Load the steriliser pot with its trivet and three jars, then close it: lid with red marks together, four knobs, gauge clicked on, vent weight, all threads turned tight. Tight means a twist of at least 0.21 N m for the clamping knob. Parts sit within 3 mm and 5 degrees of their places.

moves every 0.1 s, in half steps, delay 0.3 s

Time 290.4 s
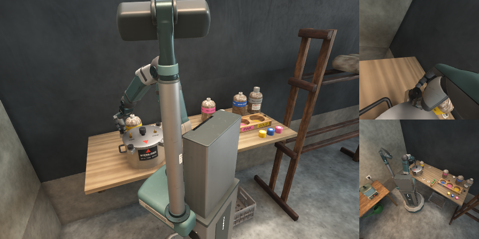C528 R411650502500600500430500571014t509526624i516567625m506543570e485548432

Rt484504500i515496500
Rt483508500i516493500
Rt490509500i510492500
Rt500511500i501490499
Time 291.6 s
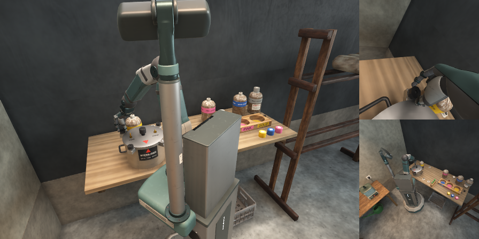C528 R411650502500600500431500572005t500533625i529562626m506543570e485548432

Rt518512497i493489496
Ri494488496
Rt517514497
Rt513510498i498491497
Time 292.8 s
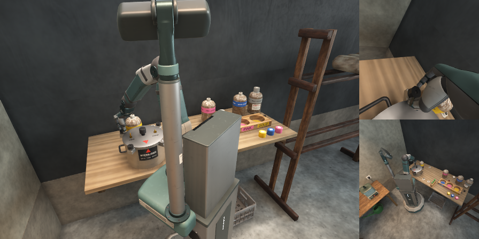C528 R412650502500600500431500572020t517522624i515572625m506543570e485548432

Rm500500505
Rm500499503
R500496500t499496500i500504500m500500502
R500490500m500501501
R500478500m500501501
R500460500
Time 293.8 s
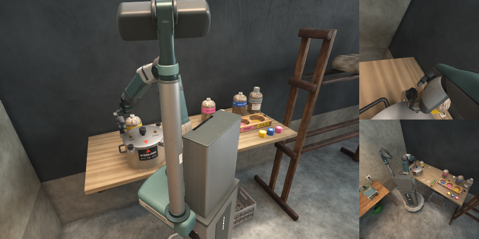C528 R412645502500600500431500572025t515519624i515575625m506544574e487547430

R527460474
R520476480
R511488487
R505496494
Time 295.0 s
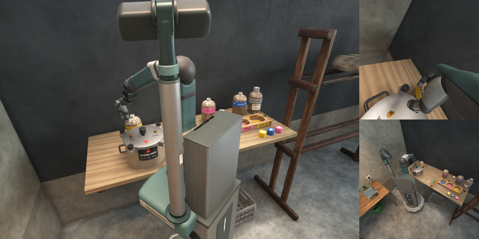C528 R422628496500600500432500573026t515519624i515575625m506544574e501546416

R504498500 B440504435
B438504432
B437504432
B439504435
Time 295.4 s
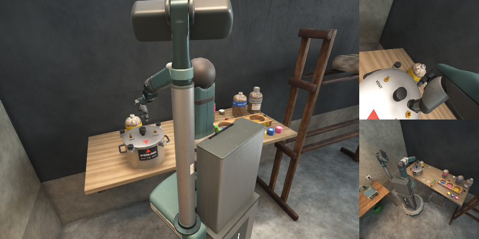C528 R452628494500600500445500583026t515519624i515575625m506544574e515546405

B444503439
B452503448
B461502458
R499502503 B473501471
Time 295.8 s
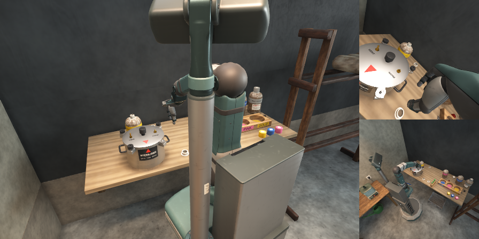C528 R490628485500600500463500593026t515519624i515575625m506544574e533546385

R498500501 B485501485
B496501494
R497502503 B501501494
B501501486
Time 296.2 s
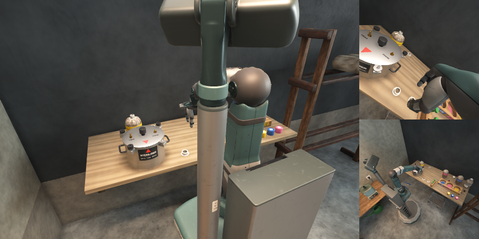C528 R510628476500600500474500597026t515519624i515575625m506544574e542546370

B500501477
R504498498 B500501470
B500501464
B500501458
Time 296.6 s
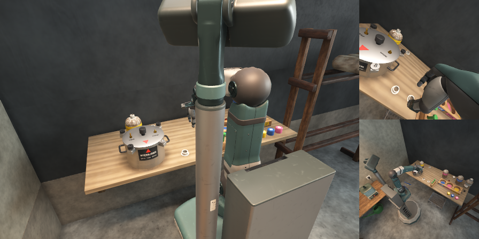C528 R513628477500600500476500597026t515519624i515575625m506544574e543546369

B500501453
B500501448
R501500502 B500501442
B500501437
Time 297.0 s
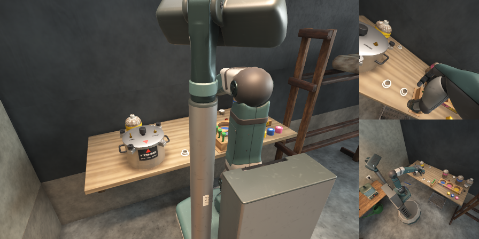C528 R527628480500600500488500599026t515519624i515575625m506544574e544546369

B500501432
B501501428
R501500499500502500500 B501501424
B500501421
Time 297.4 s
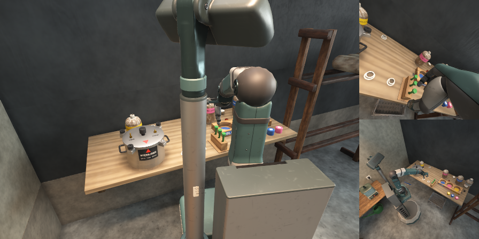C528 R549628482500600500506500600026t515519624i515575625m506544574e546546370

R501500498500500500500 B500501420
B501501419
B501501417
B501501415
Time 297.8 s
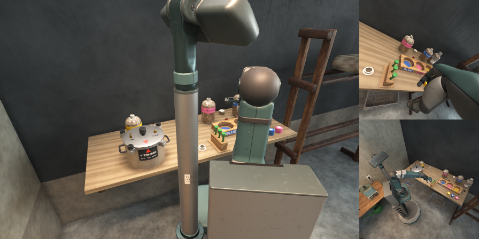C528 R578628478500600500530500596026t515519624i515575625m506544574e549546369

B501501416
B501501416
B501501417
B501501419
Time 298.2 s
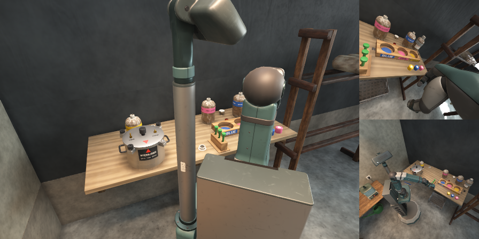C528 R607628466500600500552500585026t515519624i515575625m506544574e551546369

B501501422
B501501426
B501501430
B501501433
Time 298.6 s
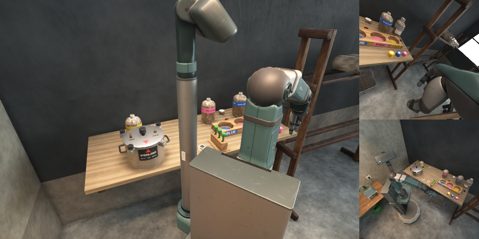C528 R632628448500600500572500570026t515519624i515575625m506544574e554546368

R500500500 B501501437
B501501443
B501501449
R500500500 B501501454
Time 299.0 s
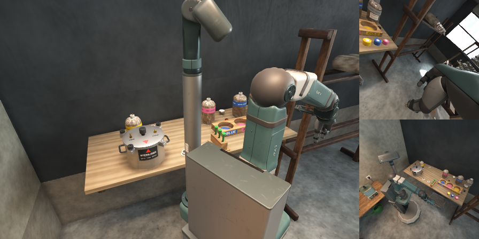C528 R649628429500600500585500553026t515519624i515575625m506544574e555546366

B501502460
B501502467
R500500500 B501502474
B501502481
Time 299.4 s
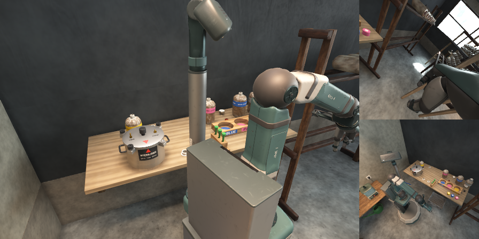C528 R658628413500600500592500540026t515519624i515575625m506544574e557546365

B501502488
R501500502
hold
hold
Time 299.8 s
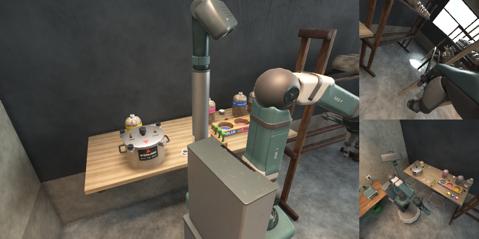C528 R662628405500600500594500533026t515519624i515575625m506544574e557546364

hold
B500500500
B506500500
B518500500
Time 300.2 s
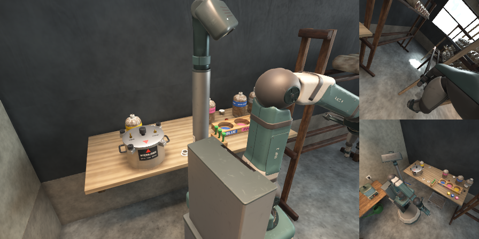C528 R662628404500600500595500533026t515519624i515575625m506544574e558546364

B531500497
B543499492
B552499492
B559499493
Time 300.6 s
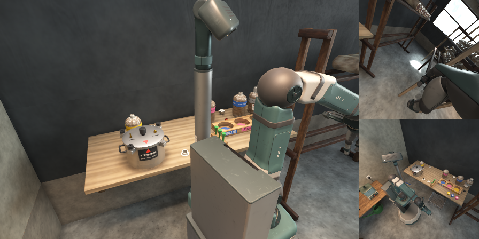C528 R665628409500600500594500534026t515519624i515575625m506544574e560546365

B562498494
B562498495
B559498498
B553498499
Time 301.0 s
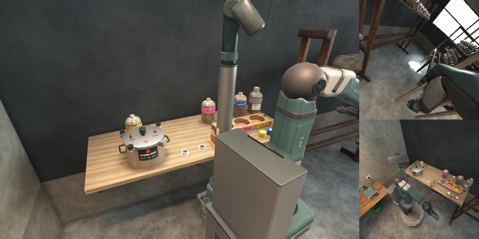C528 R687628419500600500594500534026t515519624i515575625m506544574e579546375

B544498500
B534498501
B521498503
hold
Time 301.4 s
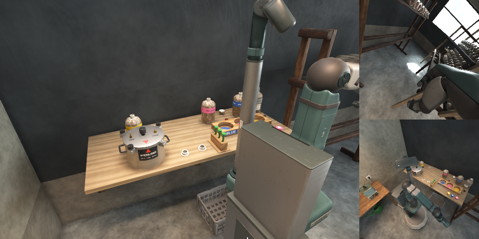C528 R709628429500600500594500533026t515519624i515575625m506544574e602546387

B502498508
B503498514
B506499523
B509499532
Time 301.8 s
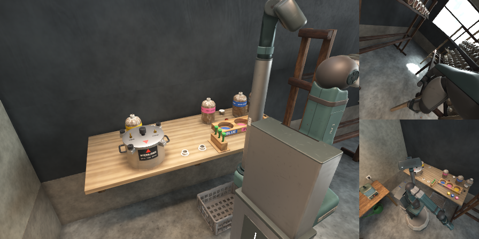C528 R716628433500600500594500533026t515519624i515575625m506544574e611546392

R498500501 B511499540
B513499547
R500500502 B515499555
R500500502500500500500 B518499562
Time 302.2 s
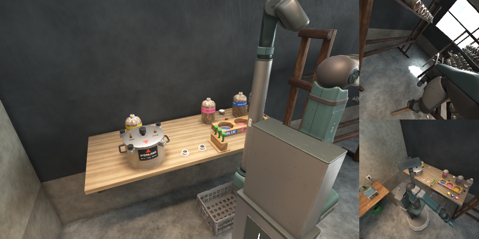C528 R714628443500600500592500540026t515519624i515575625m506544574e613546393

R500500502 B519500570
B521500577
B522500581
B523501585
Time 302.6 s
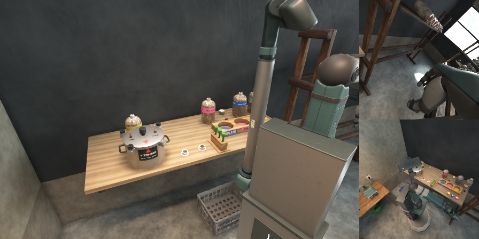C528 R710628463500600500584500554026t515519624i515575625m506544574e617546398

R498500500 B523501590
B524501591
B525502592
B525502593
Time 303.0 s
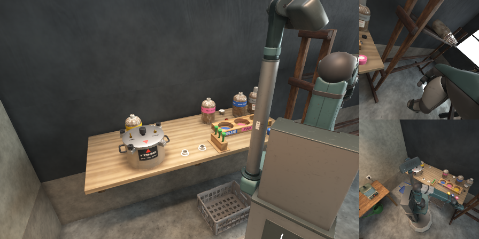C528 R698628491499600500570500571026t515519624i515575625m506544574e622546407

R499500502 B524502591
B524502587
B523502584
B522502580
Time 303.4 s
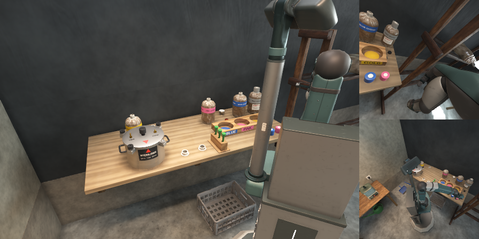C528 R677628517499600500550500587026t515519624i515575625m506544574e625546416

B520502575
B519502568
R500500500 B517502561
B515501553
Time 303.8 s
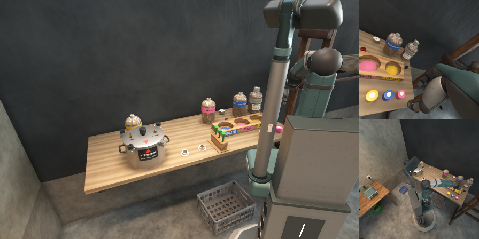C528 R653628536499600500529500596026t515519624i515575625m506544574e625546426

R501500499 B513501545
B511501536
B509501527
B506501518
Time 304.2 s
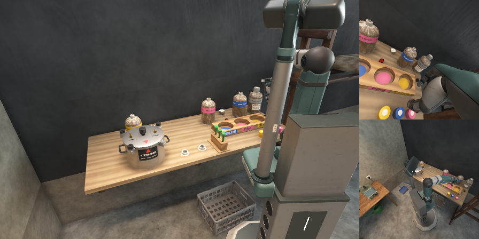C528 R632628546499600500512500599026t515519624i515575625m506544574e624546434

B503501509
R503498500
hold
R500500500
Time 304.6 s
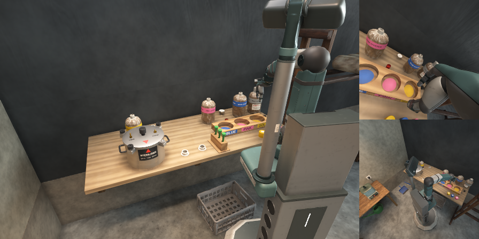C528 R623628550500600500504500600026t515519624i515575625m506544574e623546438

hold
hold
B500500500 E502500
E517500
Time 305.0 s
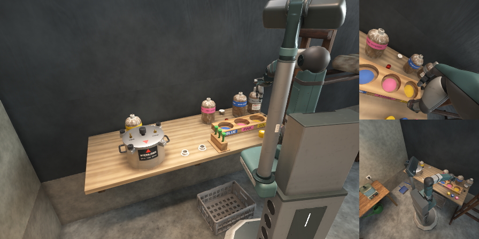C528 R623628550500600500504500600026t515519624i515575625m506544574e623546438

E545500
E579500
E610500
E630500
E637500
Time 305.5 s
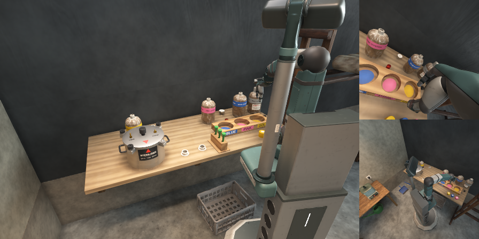C528 R623628550500600500504500600026t515519624i515575625m506544574e623546438

E629500
E607500
E574500
hold
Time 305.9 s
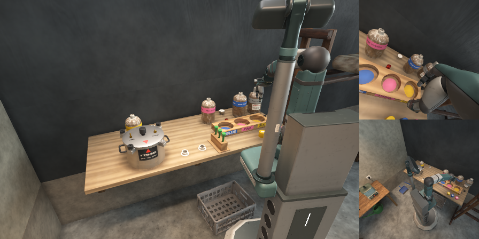C528 R623628550500600500504500600026t515519624i515575625m506544574e623546438

hold
hold
hold
hold
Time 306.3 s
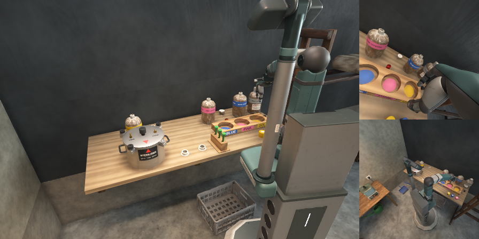C528 R623628550500600500504500600026t515519624i515575625m506544574e623546438

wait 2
R504504507t500498500i500501500
R512508518500502500500
R522518533500504500500t500499500
R532526548500506500500
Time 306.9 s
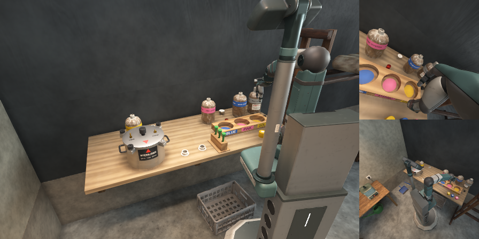C528 R623628550500600500504500600026t515519624i515575625m506544574e623546438

R543536564500508500500
R549542571501508498500
R553544573501508498500
R551546570502510501500
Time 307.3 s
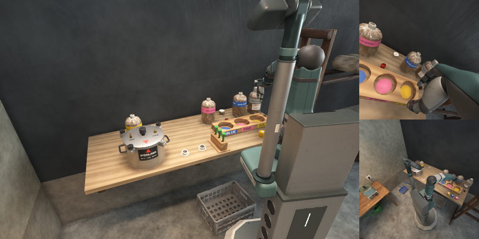C528 R628632559500600500508500600027t515517624i515576625m506544574e623546446

R553548571502510501500
R553550573502508501500
R555552573502508499500
R555554573502508499500
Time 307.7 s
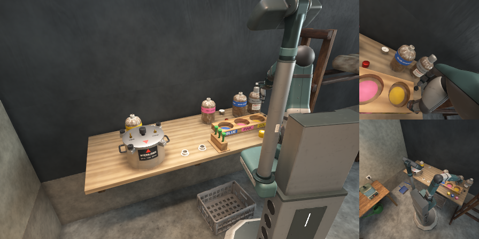C528 R639642574500600499515501599028t515517624i515576625m506544574e626549465

R553556571502508501500
R551558570502506501500
R551560570502506499500
R549562565
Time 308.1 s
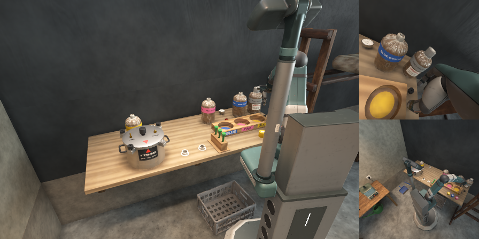C528 R650654590500600499521501598028t515517624i515576625m506544574e631557483

R538560552502504501500
R529554537502504501500
R517540521
R506526508
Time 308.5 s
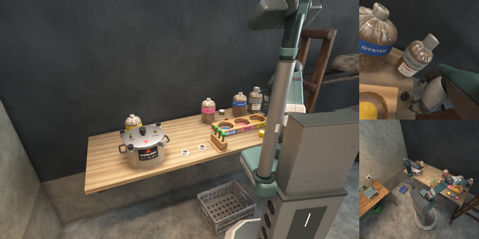C528 R660667604500600499524500597028t515517624i515576625m506544574e637570499

R500512500
R501504498
hold
hold
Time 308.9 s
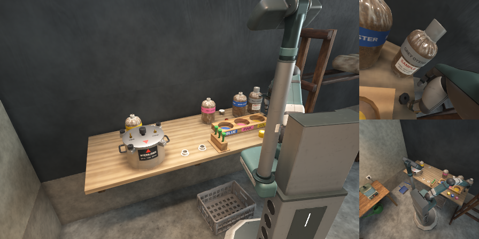C528 R663675608500600500526500597028t515517624i515576625m506544574e640578506

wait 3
R500510500
R500520500
R500536500
R500548500t500501500
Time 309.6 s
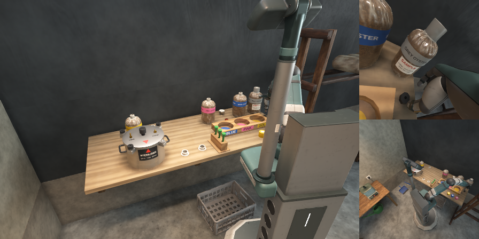C528 R663675608500600500526500597028t515517624i515576625m506544574e640578506

R499550498498500499500t500505500i501496500m500500499
R500542500t500503500i500497500m499500500
R500532500500500500500t500505499i500495499m500500499
R500524500t499500500i500499500m500500501
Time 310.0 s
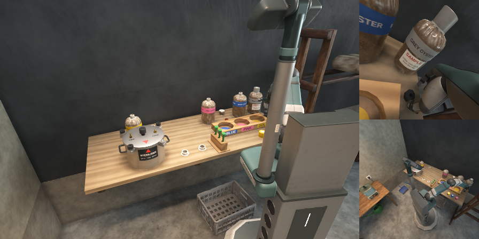C528 R663684608500600500526500597027t515518624i515576625m506544574e640581508

R500512500t500499500
Ri500501501
hold
Rt500504500i500495500
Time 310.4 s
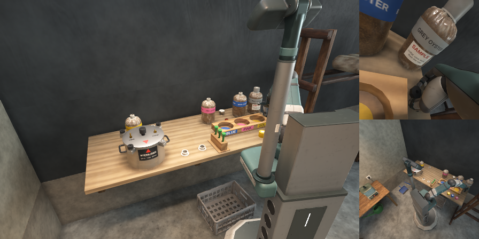C528 R663690608500600500526500597021t515522624i515572625m506544574e641585511

Ri500494499
Rt500504500i500494499
Rt500504500i500495500
Rt500501500i500498500
Rt500506499i500494499m500500498
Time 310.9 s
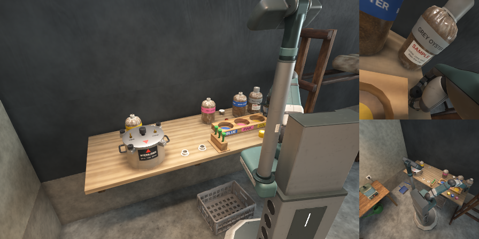C528 R663690608500600500526500597018t515524624i515569625m506544574e641585511

Rt501511497i502489497m500500497
Rt501512497m500500497
Rt501513497i501487497m500500497
Rm500500497
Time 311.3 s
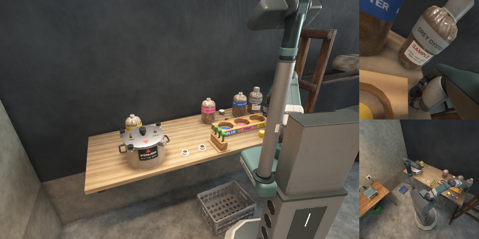C528 R663690608500600500526500597016t515525624i515567625m506544573e641585511

Rm500500497
Rm500500497
hold
R500494500m500500497
